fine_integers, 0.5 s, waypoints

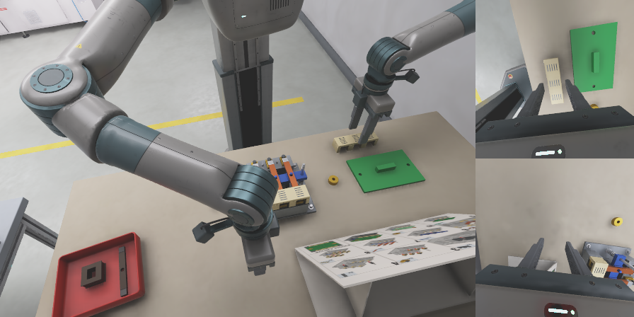R 666 -261 94, 0 0 -100, -99 17 0, 56. L 421 188 60, 0 0 -100, 98 -17 0, 56. Base. Camera 851 -314 676, -61 15 -78, 34 94 -9
66580,-26101,9392,20247,-24012,23,5633,42076,18788,5984,-24058,-20180,11,5578,0,0,0

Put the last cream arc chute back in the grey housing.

66586,-26110,9390,20251,-24020,39,5633,42063,18781,3619,-24057,-20182,-11,5578,11,-2,0
